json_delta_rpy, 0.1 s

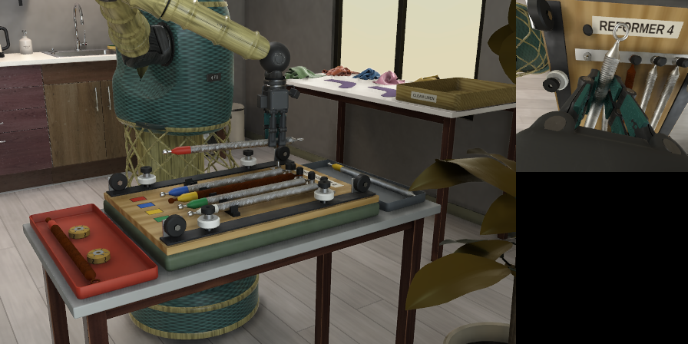R 674 -115 174, 1 0 -100, 94 -35 1, 21. Base. Camera 1875 -1136 556, -75 60 -29, 62 78 -1

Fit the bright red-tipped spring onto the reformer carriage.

{"arm": {"position": {"x": -10.5, "y": -9.9, "z": -3.4}, "rotation": {"roll": 0.0, "pitch": -0.2, "yaw": 3.9}, "grip": 0.00}}
